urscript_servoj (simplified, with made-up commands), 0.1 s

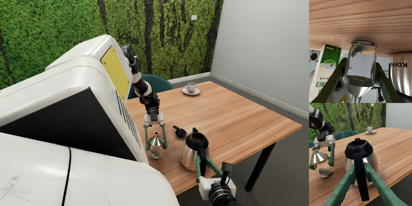R joints 90 -19 -100 66 4 -15 -118, 476 443 849, 25 94 -24, 97 -26 0, 13. L joints -37 109 0 65 2 92 22, 339 606 807, -16 -87 -47, 98 -18 0, 64. Torso joints 346. Camera 173 87 1360, 25 83 -51, 96 -29 0
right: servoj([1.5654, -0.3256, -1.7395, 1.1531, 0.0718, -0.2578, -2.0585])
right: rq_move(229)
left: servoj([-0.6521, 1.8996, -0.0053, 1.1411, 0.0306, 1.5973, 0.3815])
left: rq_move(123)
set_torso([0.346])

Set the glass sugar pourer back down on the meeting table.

right: servoj([1.5646, -0.3261, -1.7396, 1.1522, 0.0733, -0.2567, -2.0589])
right: rq_move(255)
left: servoj([-0.6879, 1.8977, 0.0252, 1.1316, 0.0336, 1.5906, 0.3797])
left: rq_move(142)
